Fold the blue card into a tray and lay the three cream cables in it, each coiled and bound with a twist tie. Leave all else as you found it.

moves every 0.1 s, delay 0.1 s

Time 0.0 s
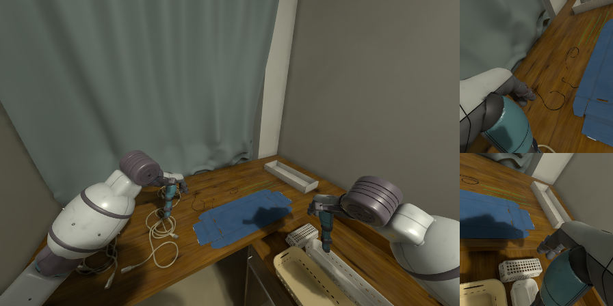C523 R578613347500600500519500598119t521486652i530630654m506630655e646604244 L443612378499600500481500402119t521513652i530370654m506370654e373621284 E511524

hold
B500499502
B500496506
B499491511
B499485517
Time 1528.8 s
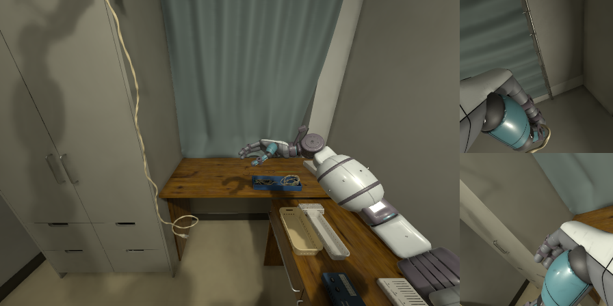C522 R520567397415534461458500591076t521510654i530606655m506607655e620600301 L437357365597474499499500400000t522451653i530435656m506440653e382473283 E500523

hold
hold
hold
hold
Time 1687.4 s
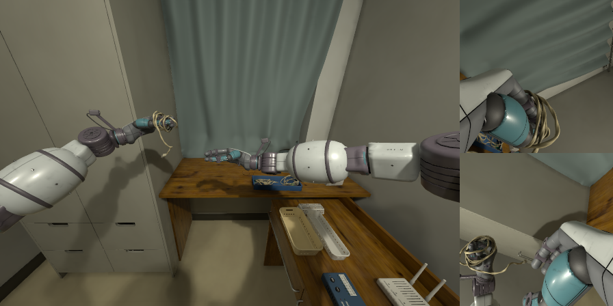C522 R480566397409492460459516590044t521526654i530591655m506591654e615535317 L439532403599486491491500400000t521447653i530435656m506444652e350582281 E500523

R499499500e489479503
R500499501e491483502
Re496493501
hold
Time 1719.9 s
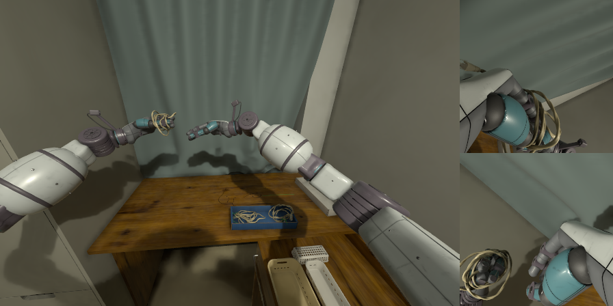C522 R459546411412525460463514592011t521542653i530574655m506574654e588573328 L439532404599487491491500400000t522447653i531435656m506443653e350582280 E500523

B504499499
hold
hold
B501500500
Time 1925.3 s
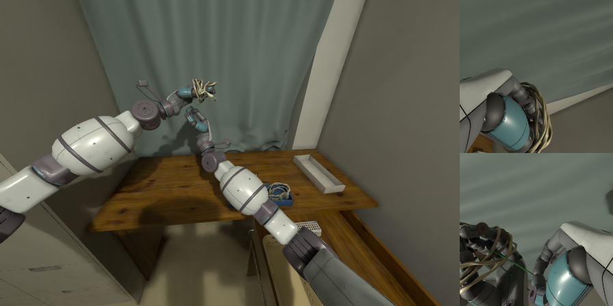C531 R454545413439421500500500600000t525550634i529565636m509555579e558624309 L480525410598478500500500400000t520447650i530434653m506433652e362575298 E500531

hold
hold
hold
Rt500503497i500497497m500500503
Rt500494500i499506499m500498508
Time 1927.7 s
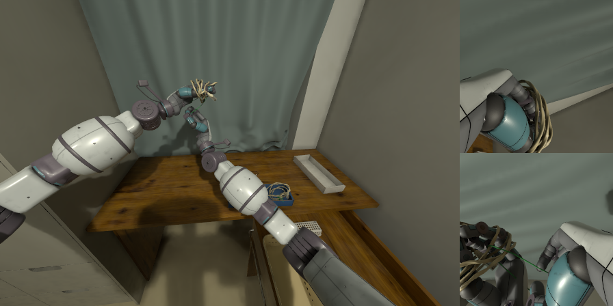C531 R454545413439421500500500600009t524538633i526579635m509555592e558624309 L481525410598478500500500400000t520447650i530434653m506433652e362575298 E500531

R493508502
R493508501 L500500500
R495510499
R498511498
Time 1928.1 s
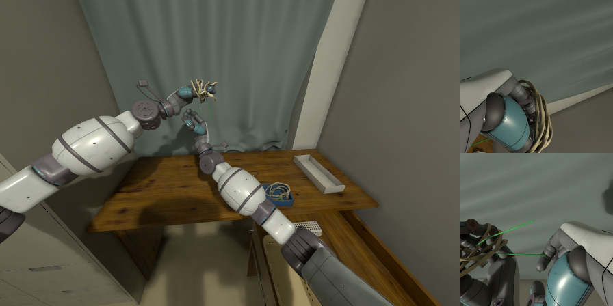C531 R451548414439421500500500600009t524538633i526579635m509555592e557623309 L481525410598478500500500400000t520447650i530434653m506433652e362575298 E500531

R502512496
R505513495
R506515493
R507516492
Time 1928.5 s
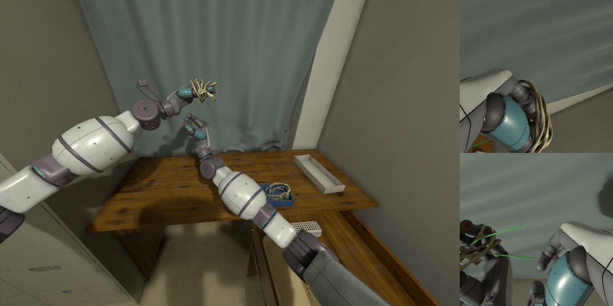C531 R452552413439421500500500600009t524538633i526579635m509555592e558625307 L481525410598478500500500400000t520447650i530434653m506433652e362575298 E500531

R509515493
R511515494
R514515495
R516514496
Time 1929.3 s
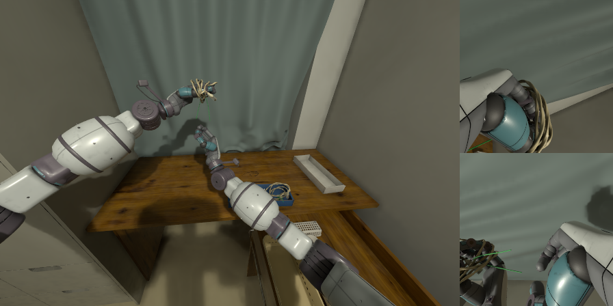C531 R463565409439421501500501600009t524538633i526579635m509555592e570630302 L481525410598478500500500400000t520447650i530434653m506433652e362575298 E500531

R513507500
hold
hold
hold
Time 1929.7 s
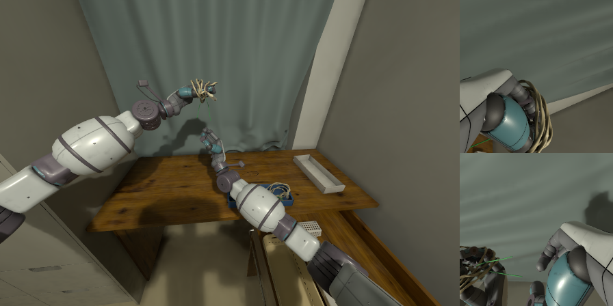C531 R469568409438421500500500600009t524538633i526579635m509555592e575629300 L481525410598478500500500400000t520447650i530434653m506433652e362575298 E500531

hold
hold
hold
hold
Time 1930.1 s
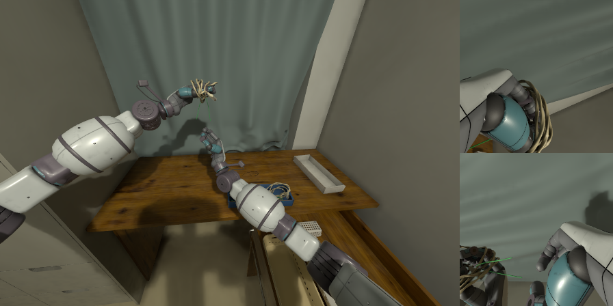C531 R469568409439421500500500600009t524538633i526579635m509555592e575629301 L481525410598478500500500400000t520447650i530434653m506433652e362575298 E500531

hold
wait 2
R505506500
R509512500
R511515500
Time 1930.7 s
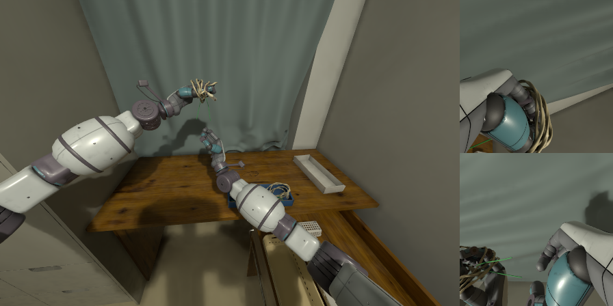C531 R469568409439421500500500600009t524538633i526579635m509555592e575629300 L481525410598478500500500400000t520447650i530434653m506433652e362575298 E500531

R510513500
R507508500
R502504500
hold
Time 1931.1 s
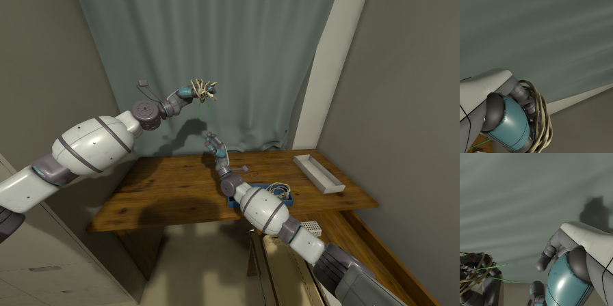C531 R473573409439421501500501600009t524538633i526579635m509555592e579630299 L481525410598478500500500400000t520447650i530434653m506433652e362575298 E500531

hold
hold
hold
Rt501499502i500502503
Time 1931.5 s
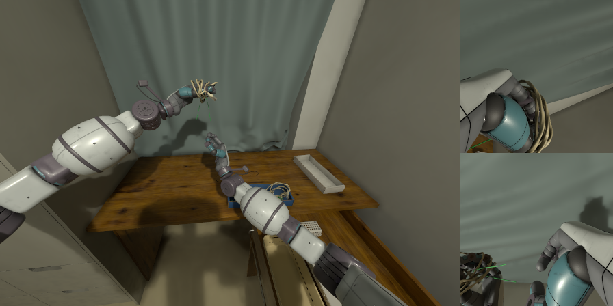C531 R473574409439421500500500600009t524538633i526579635m509555592e579630299 L481525410598478500500500400000t520447650i530434653m506433652e362575298 E500531

Rt501491510i498512512
Rt501474519i496530519
Rt499460518i496542514
Rt498460509i498536505
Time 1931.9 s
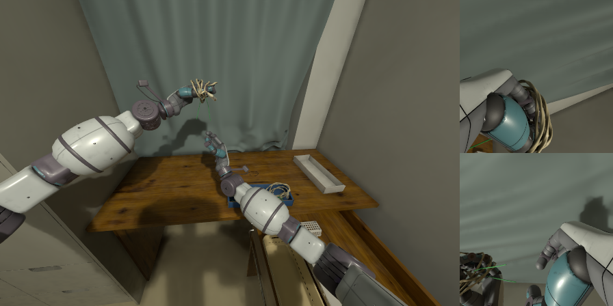C531 R473574409439421500500500600025t525528644i524593648m509555593e579630299 L481525410598478500500500400000t520447650i530434653m506433652e362575298 E500531

Rt498473500i500518499
Rt498487497i500507498
hold
hold
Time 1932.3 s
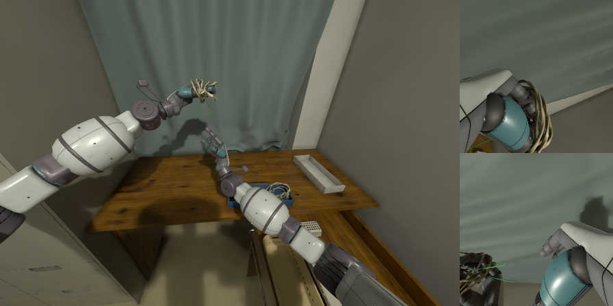C531 R473574409439421500500500600082t523488652i522627653m509555593e579630299 L481525410598478500500500400000t520447650i530434653m506433652e362575298 E500531

Ri500501500
hold
hold
hold
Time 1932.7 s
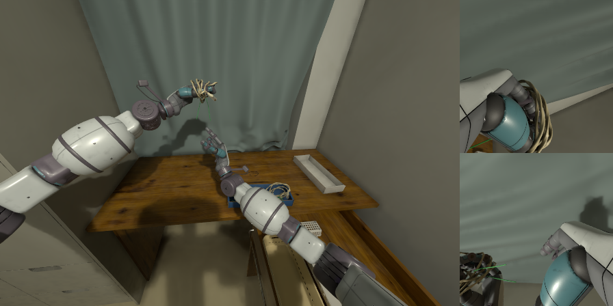C531 R473574409439421500500500600085t522486651i522629653m509555593e579630299 L481525410598478500500500400000t520447650i530434653m506433652e362575298 E500531

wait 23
R506496501503505500500t500509502i500492502 L505498502500498500500
R513492501506511501500t500512502i500488502 L511497505500496500500
R516491501507513501500t500514501i500486501 L514495506500496500500
R516492501506513501500t500513500i500488500 L514496506500496501500
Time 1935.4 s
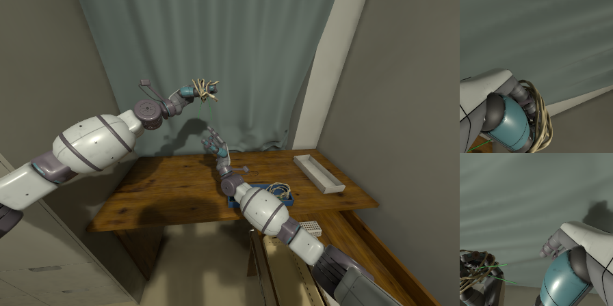C531 R475573409438421501505498600080t522490652i522625654m509555593e577631298 L482525411597478502502500400000t520447650i530434653m506433652e362571299 E500531

R515491502506514501500t500511500i500490500 L513496506500495501500
R513491501505513502500i500494500 L511496506499495501500
R509495500503508501500t500507500i500494500 L506498504
R503498500501503501500t500502500i500499500
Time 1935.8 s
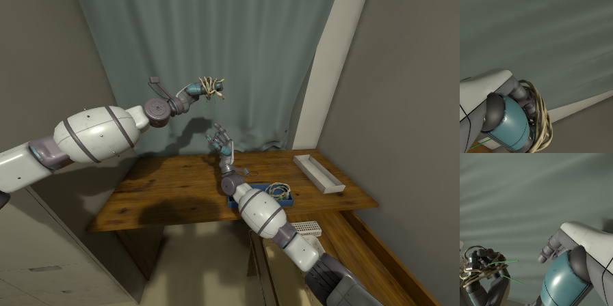C531 R482569410440420506526488596054t522507653i522609655m509555593e571636294 L488523414597478508509500400000t520447650i530434653m506433652e362555302 E500531

Rt500506500i500495500m500500499 L500501501
Rt500501500i500498500m500500501
Rt500503500i500496500m500499500
Rt500499500i499500500m500500501
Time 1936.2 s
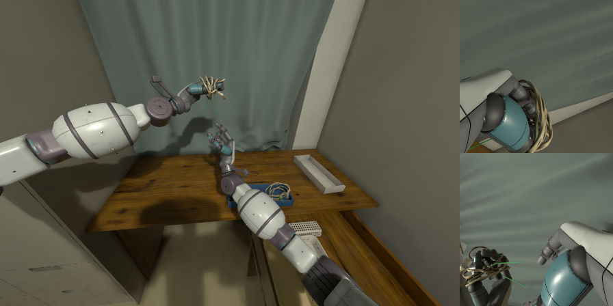C531 R483568410441420507529487595047t522512653i522604655m509555592e570637294 L489523415597479509510500400000t520447650i530434653m506433652e362552302 E500531

hold
R500499499i500501500
hold
hold
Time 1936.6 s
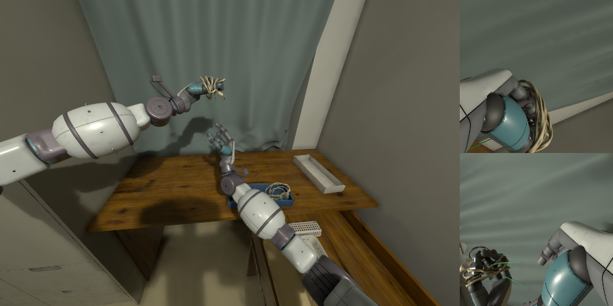C531 R483568410441420507529487595047t522512653i521604655m509555593e570637294 L489523415597479509510500400000t520447650i530434653m506433652e362552302 E500531

hold
L507495503500497500500
L514490507500494501500e509453508
L518485509500493501500e513447509
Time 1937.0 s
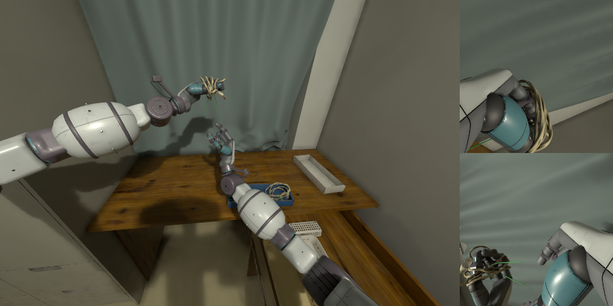C531 R483568409441420507529487595048t522511653i521604655m509555593e571637293 L490522415597479511511500401000t520447650i530434653m506433652e362548303 E500531

R502501500 L521487511500492502500e519445511
L524484514500490502500e526437512
L528479516499489502500e534435513
L529478517499488502500e540439513
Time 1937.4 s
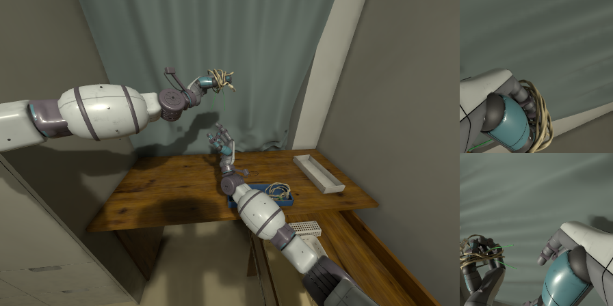C531 R483568410441420507529487595048t522511653i521604655m509555593e570637294 L498516420596480521522501402000t520447650i530434653m506433652e370526307 E500531

L527480514499489502500
L522485511499491502500e532459506
L518488509499493501500e533456502
Re500500500 L516490508500494501500e545438496
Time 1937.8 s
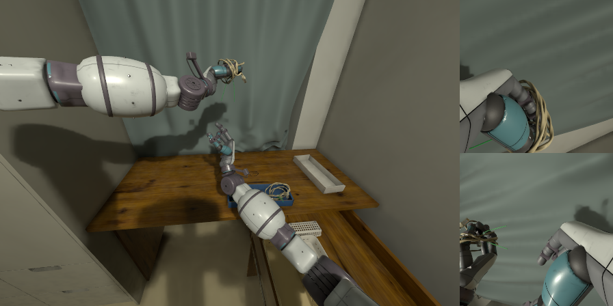C531 R483568410441419507529487595048t522511653i521604655m509555593e570637294 L508509427592482535536500407000t520447650i530434653m506433652e383507312 E500531

L512492506500495501500e544440492
L506493502e526463492
Le508487496
hold
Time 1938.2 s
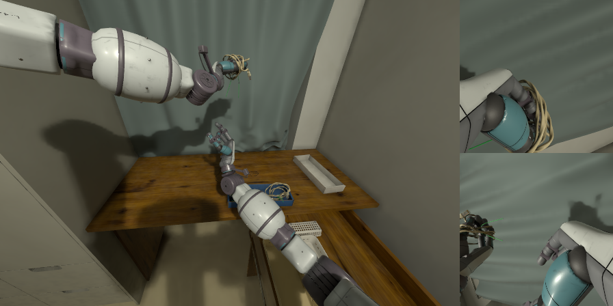C531 R483568410441419507529487595048t522511653i521604655m509555593e570637294 L512505430590482541541501409000t520447650i530434653m506433652e397487310 E500531

L498501501500499500500
hold
hold
hold
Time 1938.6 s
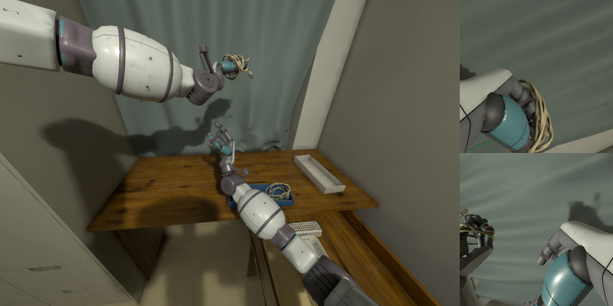C531 R483568410441420507529487595048t522511653i521604655m509555593e571637293 L512505430589483542542501409000t520447650i530434653m506433652e399486309 E500531

hold
hold
hold
R500500500
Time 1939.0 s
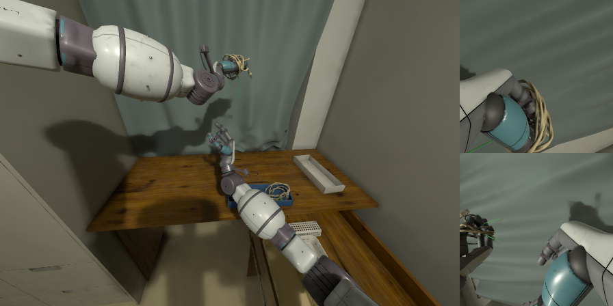C531 R483568410441419507529487595048t522511653i521604655m509555593e570637294 L513505430589483542542501409000t520447650i530434653m506433652e399486310 E500531

R502498499501501500500e502499501
R505494498501503500500e504498502
R507490498502505500500e505497502
R509487497503507501500e505496503
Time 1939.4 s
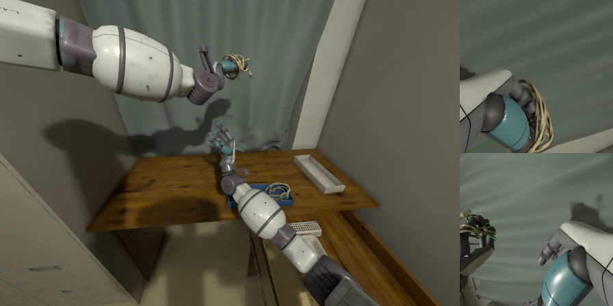C531 R484567409441419508531486594048t522511653i521604655m509555593e571636294 L513505430589483542542501409000t520447650i530434653m506433652e399486309 E500531

R512485497503509501500e506496503
R514483498502511501500e508495504
R517480498502513501500e509494504
R519479498502514500500e510493505
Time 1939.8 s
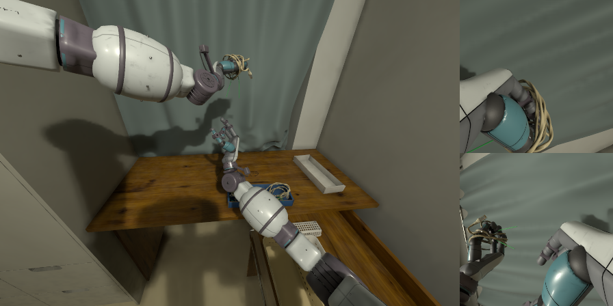C531 R488562409443419511540484590048t522511653i521604655m509555593e574635295 L513505430589483542542501409000t520447650i530434653m506433652e399486310 E500531

R520480498500515500500e510493504
R520482499498516500500e510493504 L500500500
R520482500497517500500e511492505
R519485502496517499500e511492506
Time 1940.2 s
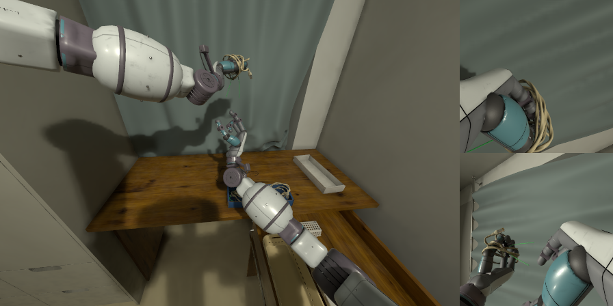C531 R497553408447419524561483578048t522511653i521604655m509555593e578632297 L513505430589483542542501409000t520447650i530434653m506433652e399486310 E500531

R518487503494517498500e511492505
R517490504492516497500e511492504
R516492505491515496500e511491504
R513495505490513495500e511492504
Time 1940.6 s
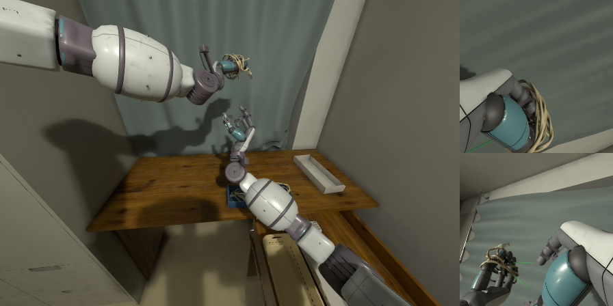C531 R505547410453423543577487562048t522511653i521604655m509555593e584629298 L512505430589483542542501409000t520447650i530434653m506433652e399486309 E500531

R511497505490512495500e510493503
R509500505490511494500e509494502
R507500504490509494500e508494502
R506501503491507495500e507495502
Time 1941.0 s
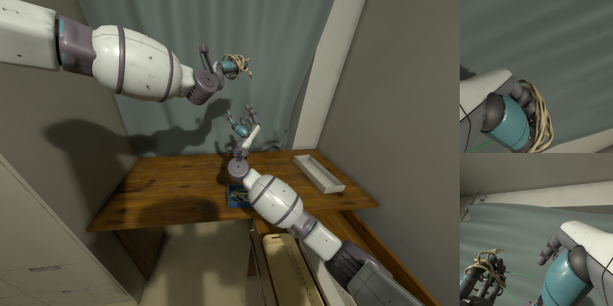C531 R510546413456434562586489549048t522511653i521604655m509555593e588625300 L512505430589483542542501409000t520447650i530434653m506433652e399486309 E500531

R505502502493505496500e505496501
R503502502495504497500e504497501
R501501501496503498500
hold
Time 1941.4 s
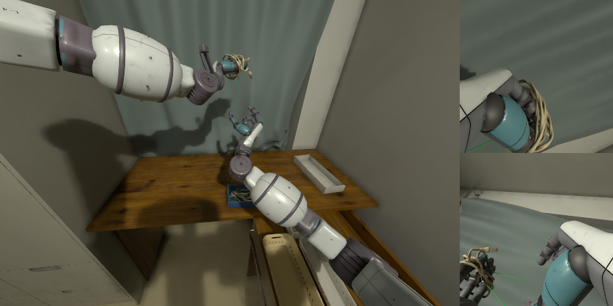C531 R513547415458444572590488543048t522511653i521604655m509555593e590624300 L512505430589483542542501409000t520447650i530434653m506433652e399486309 E500531

hold
hold
hold
R500499502 L502508499
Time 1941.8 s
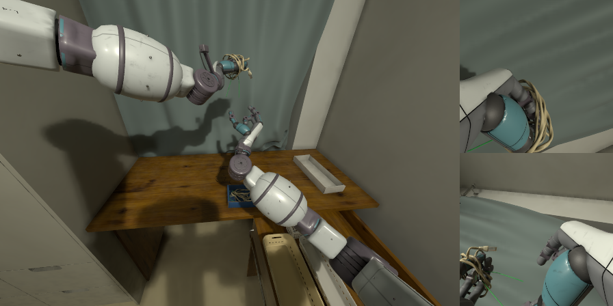C531 R513548415459446573590488542048t522511653i521604655m509555593e590624301 L512505430589483542542501409000t520447650i530434653m506433652e399486309 E500531

R499498504 L504516499
R498498505 L504521499
R497498505 L504520499e501509506
R497497504 L504520498e502507505
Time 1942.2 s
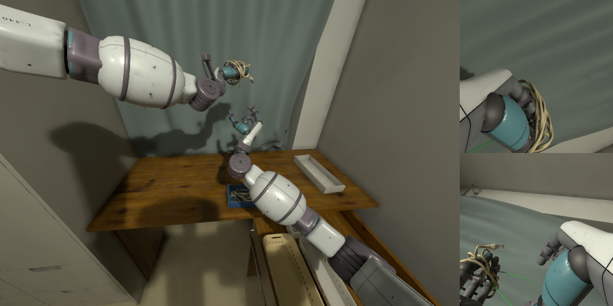C531 R512547416459446573590488542048t522511653i521604655m509555593e589623301 L514511429589483542543501410000t520447650i530434653m506433652e399489311 E500531

R498497503 L504519498
L503513499
R500498501
hold
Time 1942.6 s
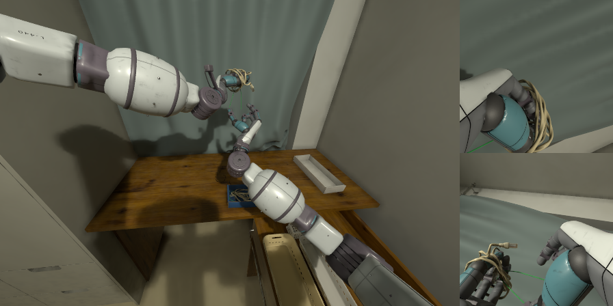C531 R511546417459446573590488542048t522511653i521604655m509555593e588622302 L515517428589483542542500409000t520447650i530434653m506433652e400492313 E500531

hold
hold
hold
hold
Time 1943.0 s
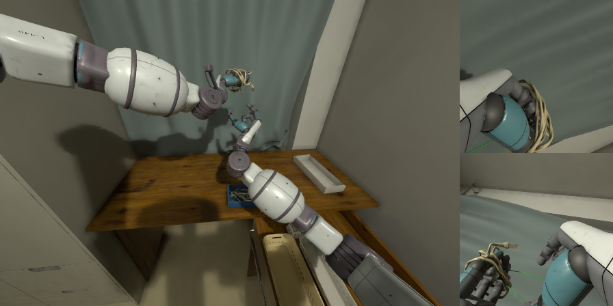C531 R511546417459446573590488542048t522511653i521604655m509555593e588622302 L515517429589483542542501409000t520447650i530434653m506433652e400492313 E500531

R500501501
hold
R500500500
hold
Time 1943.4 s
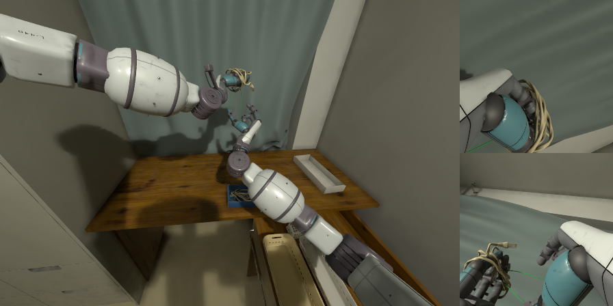C531 R511546417459446573590488542048t522511653i521604655m509555593e588622302 L515517429589483542542501409000t520447650i530434653m506433652e400492313 E500531

hold
hold
hold
hold
R498496505t500503500i500498500
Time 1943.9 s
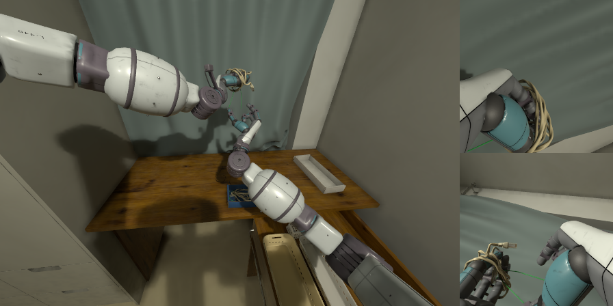C531 R511546417459446573590488542048t522511653i521604655m509555593e588622302 L515517429589483542542501409000t520447650i530434653m506433652e400492313 E500531

R495492509i500497500m500500499
R493490511t500507500i501493500m500500497e493489509
R493491511t499500500i500499500m499500500e493490509
R494490511t499500500m500500501
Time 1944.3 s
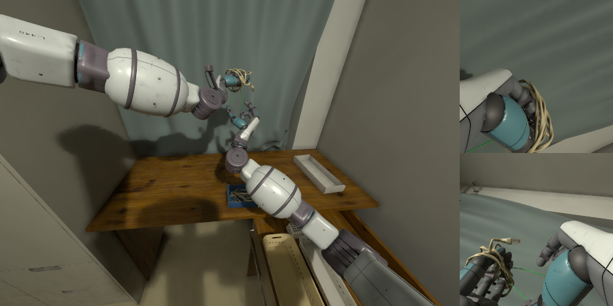C531 R510544421459446573590488542043t522514653i522601655m509555592e586620305 L515517429589483542542501409000t520447650i530434653m506433652e400492313 E500531

R494493510i499502500
R497494507
hold
hold
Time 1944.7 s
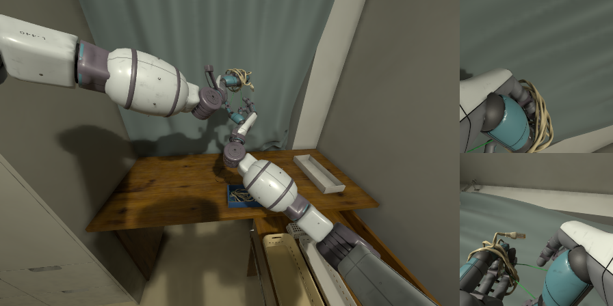C531 R508540425459446573590488542043t521515653i521601655m509555593e583618308 L515517429589483542542501409000t520447650i530434653m506433652e400492313 E500531

hold
hold
hold
hold
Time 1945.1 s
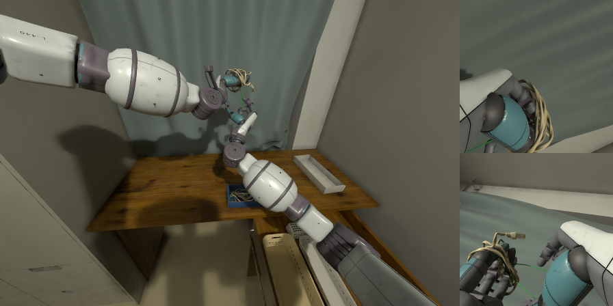C531 R508540425459446573590488542043t521515653i521601655m509555593e583618308 L515517429589483542542501409000t520447650i530434653m506433652e400492314 E500531

Rt500504500i500496500 Lt503488496i499510497m500503500
Rt500507500i500493500 Lt504482492i499514494m500505498
Rt500510500i501490500 Lt504482492i499515494
Rt500511500i501489500 Lt505481492i500515493m500505498
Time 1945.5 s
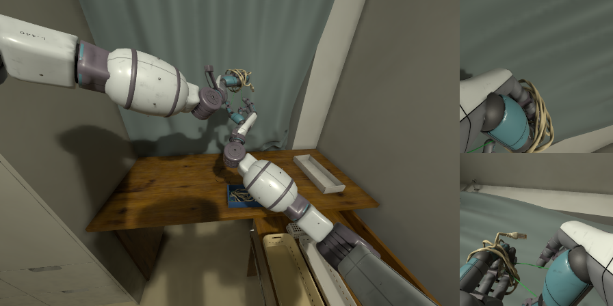C531 R508540425459446573590488542036t521519653i521596655m509555593e583618308 L515517429589483542542501409000t520446650i529435653m506435652e400492314 E500531

Rt500510500i501489500
Rt500509500i501489500
Rt500509500i500495500 Li498515493
Rt501503500i501495500 Li497515494
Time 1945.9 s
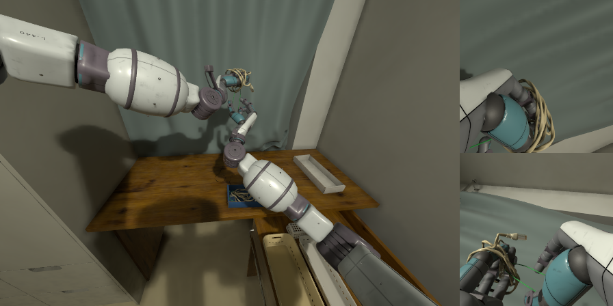C531 R508540425459446573590488542020t521529653i523585655m509555593e583618308 L515517429589483542542501409000t520445650i532435653m506436652e400492314 E500531

Rt500504500
Rt501503499i501495499 Li499516493m501504498
Rt501515496i502485496m500500497 Lt505481492
Rt503525492i504476492m500499496 Li500517493
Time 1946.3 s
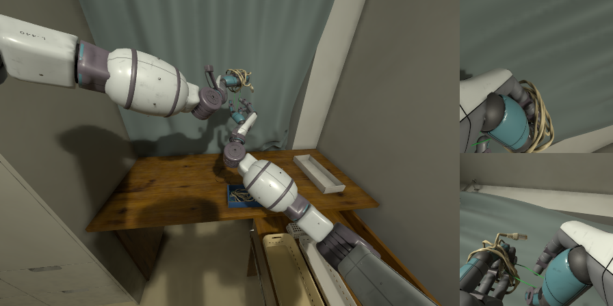C531 R508540425459446573590488542010t522536653i524579654m509555593e583618308 L515517429589483542542501409000t520445650i529435653m506436652e400492314 E500531

Rt502525491i504477491
Rt501514495i502488495m500500496
Rt500505499i500495499m500500496 Lt505480492m500505498
Rt500500501i500500501m500500496
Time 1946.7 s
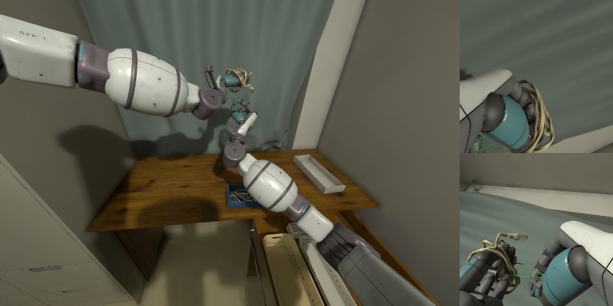C531 R508540425459446573590488542000t522550649i526565650m509554588e583618308 L515517429589483542542501409000t519446650i528435654m506436652e400492314 E500531

R500500499t500498502i499502502m500500496
Rt500498502i500502502m500500496 Li501518492
Rt500497501i499503501m500500496 Lt506479491m500506497
R500499500t500498501i500502501m500501497
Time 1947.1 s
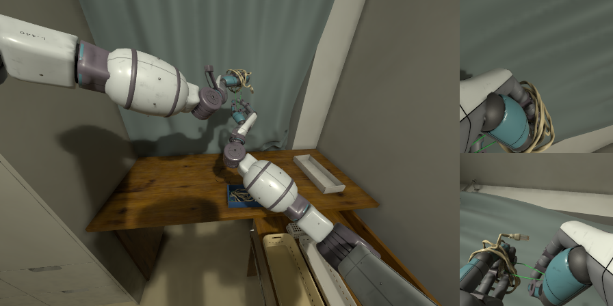C531 R508540425459446573590488542000t522548651i525567653m509554583e583618308 L515517429589483542542501409000t519445650i529435654m506436652e400492314 E500531

Rt500498501m500501500
Rt500498501i500502501m500500503
Rt500498501m500499505 Lm501505498
Ri499502501m500499505
